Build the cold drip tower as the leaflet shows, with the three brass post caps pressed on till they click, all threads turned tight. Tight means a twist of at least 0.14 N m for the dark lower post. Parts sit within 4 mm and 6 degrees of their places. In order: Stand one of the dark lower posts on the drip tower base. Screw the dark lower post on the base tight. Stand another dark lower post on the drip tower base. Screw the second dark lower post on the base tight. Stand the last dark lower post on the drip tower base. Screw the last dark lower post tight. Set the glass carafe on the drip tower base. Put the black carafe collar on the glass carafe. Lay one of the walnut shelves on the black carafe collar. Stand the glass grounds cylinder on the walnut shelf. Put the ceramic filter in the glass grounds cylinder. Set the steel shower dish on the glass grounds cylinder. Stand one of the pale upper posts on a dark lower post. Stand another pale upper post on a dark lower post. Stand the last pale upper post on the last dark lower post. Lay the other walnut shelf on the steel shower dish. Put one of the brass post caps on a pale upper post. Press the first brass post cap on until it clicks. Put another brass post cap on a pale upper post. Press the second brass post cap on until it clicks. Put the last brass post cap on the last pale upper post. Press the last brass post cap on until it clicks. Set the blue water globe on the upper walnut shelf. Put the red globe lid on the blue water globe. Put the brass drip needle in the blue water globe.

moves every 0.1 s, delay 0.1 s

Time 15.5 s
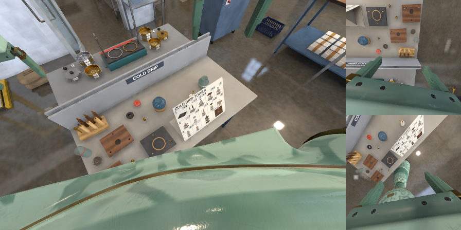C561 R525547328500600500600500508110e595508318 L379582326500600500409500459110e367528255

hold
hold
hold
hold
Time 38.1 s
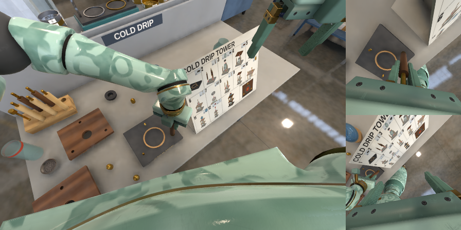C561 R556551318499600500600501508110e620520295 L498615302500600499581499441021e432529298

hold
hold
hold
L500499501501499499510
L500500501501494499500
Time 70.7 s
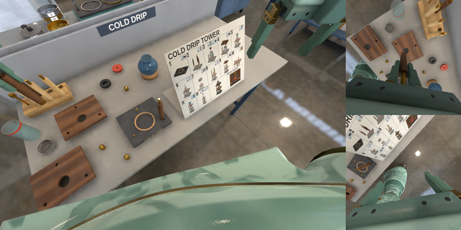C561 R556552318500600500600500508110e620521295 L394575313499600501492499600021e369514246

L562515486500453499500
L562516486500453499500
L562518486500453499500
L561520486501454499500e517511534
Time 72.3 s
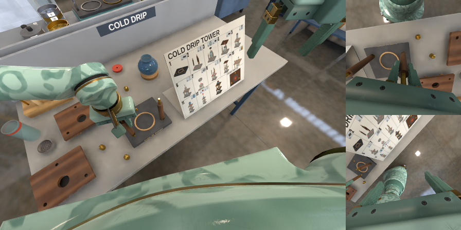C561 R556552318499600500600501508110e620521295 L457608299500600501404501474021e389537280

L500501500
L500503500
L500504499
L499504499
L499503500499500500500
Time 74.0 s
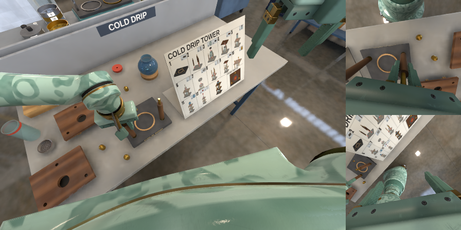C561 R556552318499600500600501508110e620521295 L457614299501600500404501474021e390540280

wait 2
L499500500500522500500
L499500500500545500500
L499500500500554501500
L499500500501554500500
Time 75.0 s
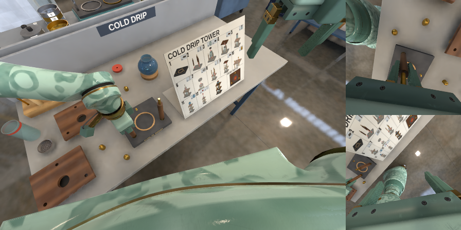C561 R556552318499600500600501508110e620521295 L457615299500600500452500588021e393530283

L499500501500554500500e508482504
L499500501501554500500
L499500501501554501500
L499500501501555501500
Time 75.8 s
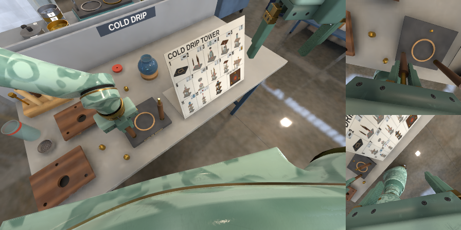C561 R556552318499600500600501508110e620521295 L457615300500600501590499544021e400517285

L499500501501555500500
L499500501501554501500e505491501
L499500501501554501500e504496501
L499500501501551500500
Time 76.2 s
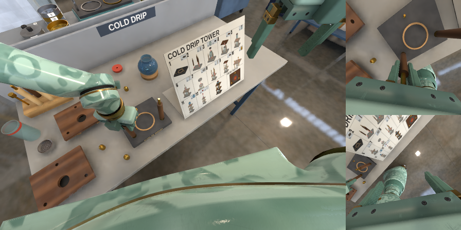C561 R556552318499600500600501508110e620521295 L457615300501600501594499465021e402514286

L499500501501532500500
hold
hold
L499499501501500500500
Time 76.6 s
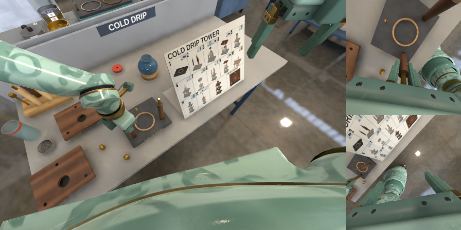C561 R556552318499600500600501508110e620521295 L457615299501600501580500440021e403512286

hold
L500500500500500500500
hold
hold
hold
L500499500500500500500
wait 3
L500499500500500500510
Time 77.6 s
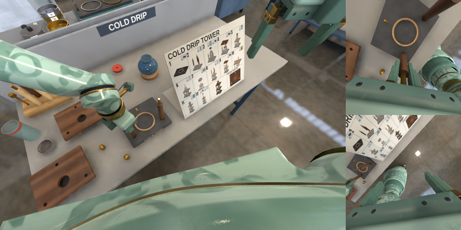C561 R556552318499600500600501508110e620521295 L457615299501600501580500440021e403512286

L499500500500499500500
L499500500500493500500
L499500500501473500500
L500500500501453500500
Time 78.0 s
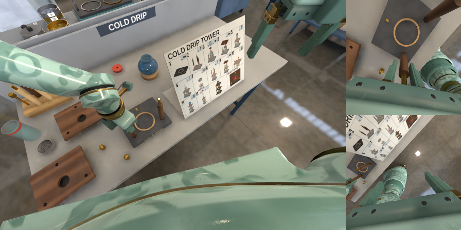C561 R556552318499600500600501508110e620521295 L457615300501600501589500455031e402513286

L500500499500444500500
L500499499500442500500
L500500499500442500500
L500500499500442499500
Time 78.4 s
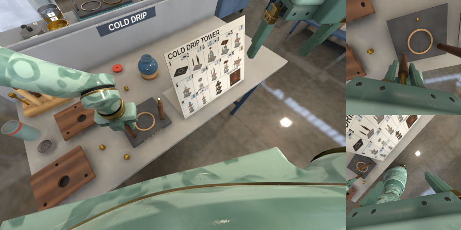C561 R556552318499600500600501508110e620521295 L457615300500600501593500537031e399519285

L500500500500442499500
L499500499500441500500
L500500499500442500500
L500499499501442500500
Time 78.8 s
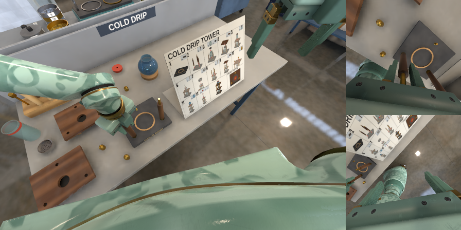C561 R556552318499600500600501508110e620521295 L457615300500600500531500595031e395526284

L500499500500442500500
L500500499500442500500
L500500499500442500500
L501500499501442500500
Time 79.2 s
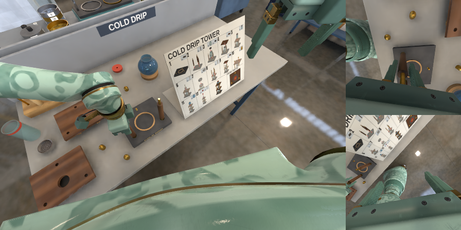C561 R556552318499600500600501508110e620521295 L456615299500600500448500585031e392533282

L501500499501441500500e496515496
L500500499500441500500
L500500500500442500500
L500500500500442500500
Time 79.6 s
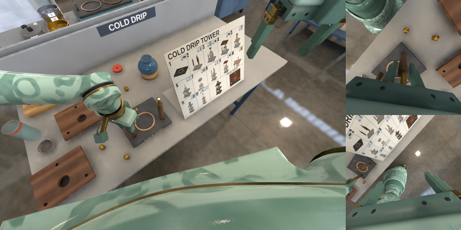C561 R556552319499600500600501508110e620521295 L457615300500600500401500514031e390541280

L500500500500442500500
L501500499500442500500
L501500499500442500500
L500500500500442500500
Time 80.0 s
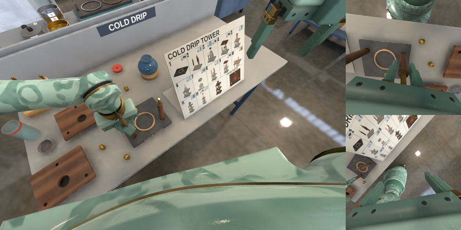C561 R556552319499600500600501508110e620521295 L457615300501600500425501434031e388549277

L500500500500442500500
L500500499500442500500
L500500499500442500500
L500499500500445500481e501515495
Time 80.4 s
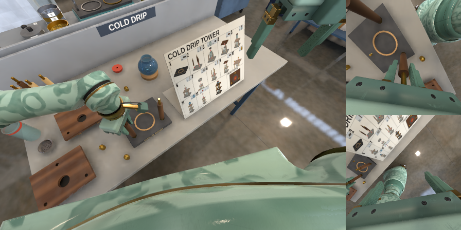C561 R556552319499600500600501508110e620521295 L457615300501600500503500400031e388558274

L500499500500464500500
L501500500500489500500
L500500500500521500500
L500500500500546500500
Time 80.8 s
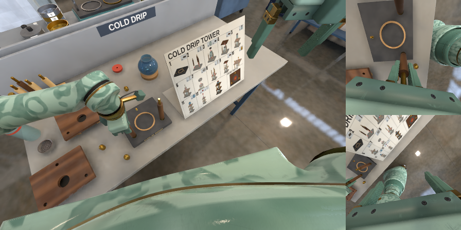C561 R556552318499600500600501508110e620521295 L457615300501600501522500402021e388559274

L500500500500557500500
L500500500501559501500
L500500500501559501500
L500500500500559500500
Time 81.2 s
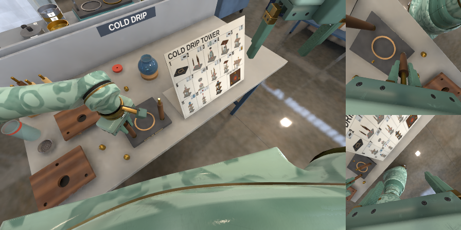C561 R556552318500600500600500508110e620521295 L457615300501600500440501420021e388551277

L500500500501559500500
L500500499501559500500
L500500500501559501500
L499499500501558500500
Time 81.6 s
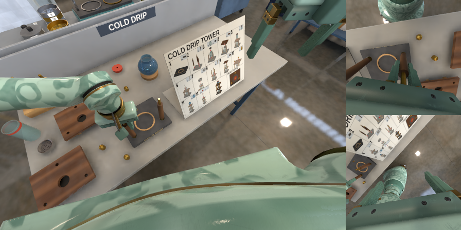C561 R556552318500600500600500508110e620521295 L457615299500600500400500496021e389543279

L499499500501558500500e505479506
L499499500501559500500
L499499500501559500500
L499499500501558500500
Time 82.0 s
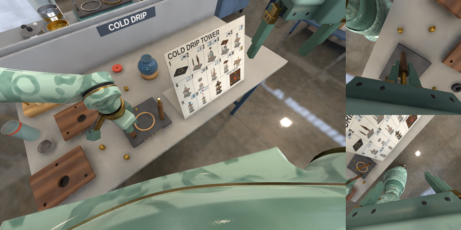C561 R556552318499600500600501508110e620521295 L457615299500600500433500574021e391534282

L499499500501559500500
L499499500501559500500
L499499501500559500500
L499499501500559500500
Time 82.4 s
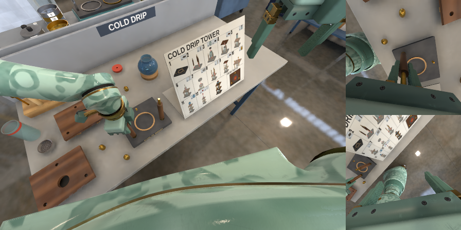C561 R556552318499600500600501508110e620521295 L457615299500600500515500599021e394527284

L499499501501559500500
L499499501501558500500
L499499501501558501500
L499499501501559501500
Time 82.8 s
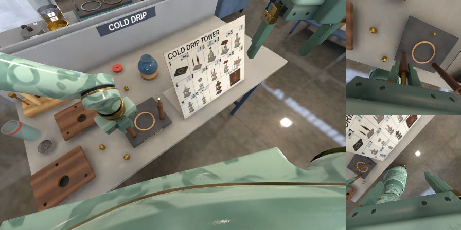C561 R556552318499600500600501508110e620521295 L457615299500600501585499552021e397521285

L499499501501559500500
L499499501501559500500e511483502
L499499501501559500500
L500499502501555500500
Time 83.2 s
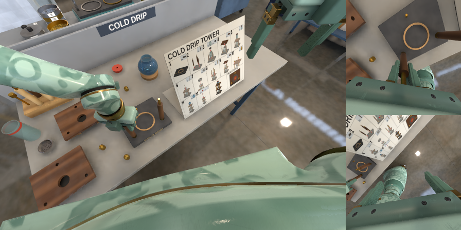C561 R556552319499600500600501508110e620521295 L457616300501600501595499467021e402515286

L500499502501535500500
hold
L500499501501502500500
hold
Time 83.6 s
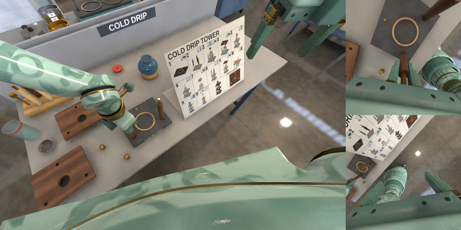C561 R556552319499600500600501508110e620521295 L457616300501600500580499440021e404513287

L500499501501499500510
L500499501501498500500
L500499501501494500500
L500500500500474500500
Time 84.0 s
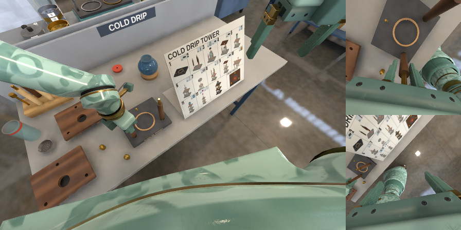C561 R556552319499600500600501508110e620521295 L457616300501600501582500443031e403513286

L500500499500453500500
L500500499500444500500
L500499500500442500500
L500500500500441500500
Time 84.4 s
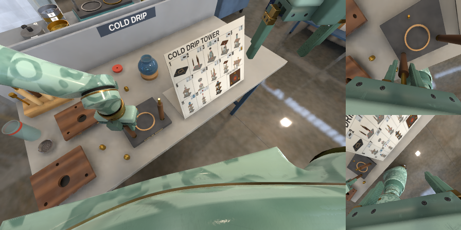C561 R556552319499600500600501508110e620521295 L457616300500600501599500516031e400518286

L499500499500442500500
L499500499501442500500
L500499500501442500500
L501500499500442499500
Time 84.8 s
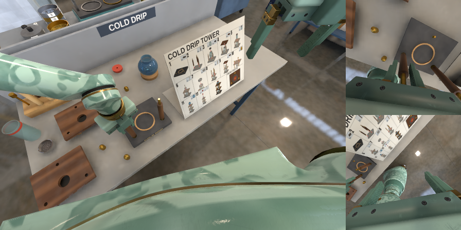C561 R556552319499600500600501508110e620521295 L456616300499600501551499586031e396525284

L500500499500441499500
L500500499500441500500
L500500499500442500500
L500500500500442500500e495514497
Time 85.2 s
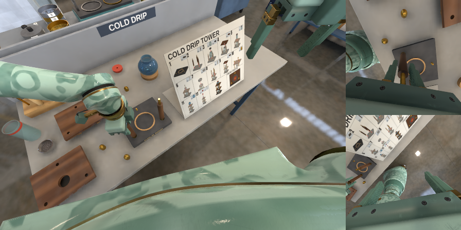C561 R556552319499600500600501508110e620521295 L456616300500600500467500594031e392532282

L500499500500442500500
L501500499500442500500
L501500499501442500500
L500500499500442500500
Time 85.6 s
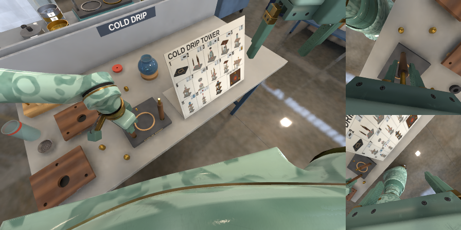C561 R556552318499600500600501508110e620521295 L457615300500600500407500536031e390539280

L500499500500442500500
L500500500500441500500
L500500499500442500500
L501500499500442500500
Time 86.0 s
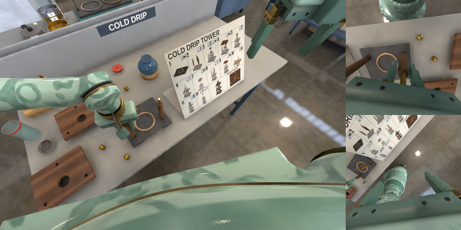C561 R556552318499600500600501508110e620521295 L456615300501600500413501451031e388547278

L501500500500442500500
L500500500500442500500
L500500499500442500500
L500500499500442500500e501516495
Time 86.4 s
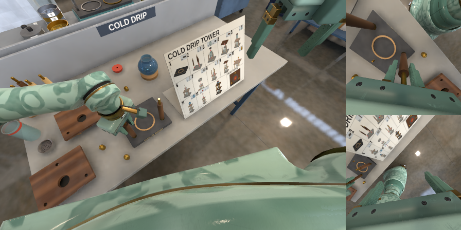C561 R556552318499600500600501508110e620521295 L457615300501600501481501402031e388556275

L500500500500446500481
L500499500500465500500
L500499500500489500500
L500499500500520500500
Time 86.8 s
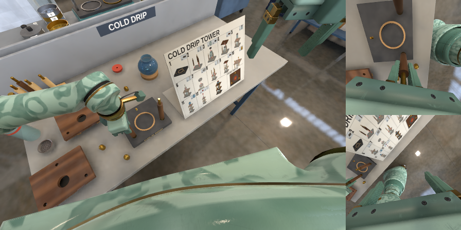C561 R556552318499600500600501508110e620521295 L457615300501600501533500406021e388560273

L500499500500546500500
L500499500500557500500
L500499500500559501500
L500499500500559501500
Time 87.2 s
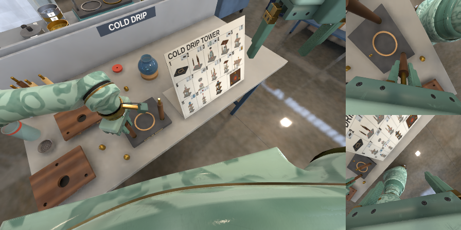C561 R556552318500600500600500508110e620521295 L457615300501600500459501409021e388553276

L500499500501559500500
L500499500501559500500
L500499500501559501500
L499499500501559500500
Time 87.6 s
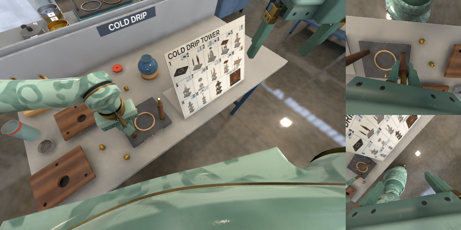C561 R556552318500600500600500508110e620521295 L457615299501600499403500474021e389545279

L499499500501559500500e504478506
L499499500501558500500
L499499500501558500500
L499499500501559500500
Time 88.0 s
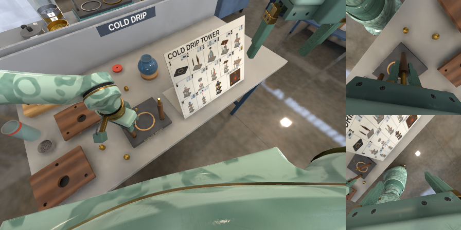C561 R556552318499600500600501508110e620521295 L457615299500600500418500558021e391536281

L499499500501559500500
L499499500501559500500
L499499500501559500500
L499499501500558500500
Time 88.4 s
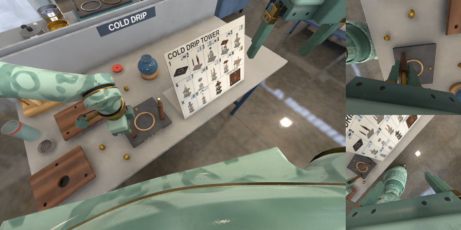C561 R556552318499600500600501508110e620521295 L457615299500600500493500600021e393529283

L499499501500559500500
L499499501501559500500
L499499501501559500500
L499499501501559501500
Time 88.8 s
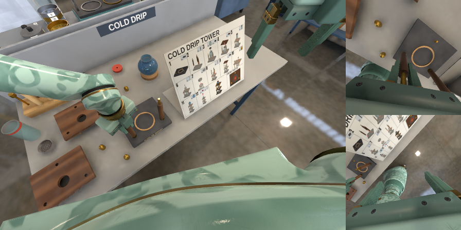C561 R556552318499600500600501508110e620521295 L457615299500600500572499569021e397522285

L499499501501558501500
L499499501501558500500e512483503
L499499501501559500500
L499499501501559500500
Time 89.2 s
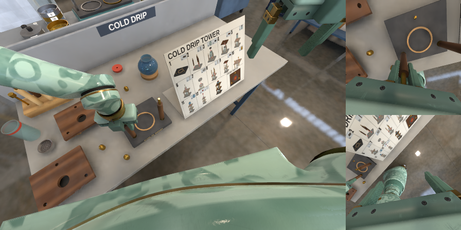C561 R556551318499600500600501508110e620521295 L457615299501600501599499489021e401515286

L499499501501555500500
L500499501501535500500
hold
hold
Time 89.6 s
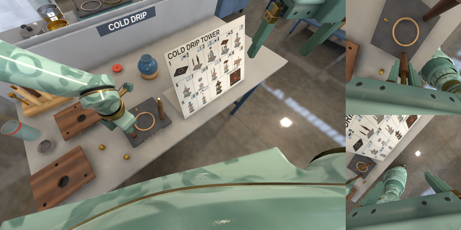C561 R556551318499600500600501508110e620521295 L457615299501600500580499440021e404512286

L499499501501500500500
hold
L500500500500500500500
hold
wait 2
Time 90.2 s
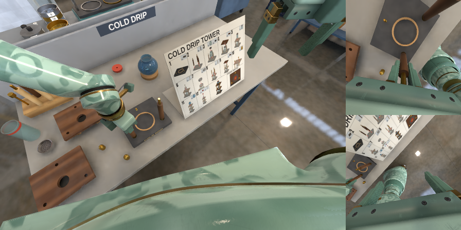C561 R556551318499600500600501508110e620521295 L457615299501600500579500439021e404512286

L500500500500500500500
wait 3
L500500500500500500510
L500499500500498500500
L499499501501493500500
L499499501501474500500
L500500500500453500500
